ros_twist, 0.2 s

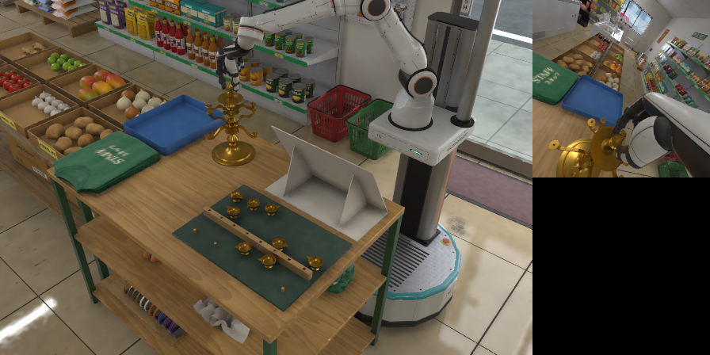R 521 -530 1134, 1 0 -100, -23 -97 0, 7, tips 8 46 177, 34 86 179, 9 63 99, -14 58 88, -31 57 79. Base. Camera 1700 793 2041, -57 -55 -61, -69 73 -1

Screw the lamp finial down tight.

twist: {linear: {x: 0.000, y: 0.000, z: 0.000}, angular: {x: 0.00, y: 0.00, z: 0.00}}
gripper: {position: 0.000}
thumb: {thumb_x: 0.024, thumb_y: -0.003, thumb_z: -0.005}
index: {index_x: -0.016, index_y: 0.005, index_z: -0.002}
middle: {middle_x: 0.000, middle_y: 0.000, middle_z: 0.000}
ring: {ring_x: 0.000, ring_y: 0.000, ring_z: 0.000}
little: {little_x: 0.000, little_y: 0.000, little_z: 0.000}
cmd_vel: {linear: {x: 0.000, y: 0.000}, angular: {z: 0.00}}
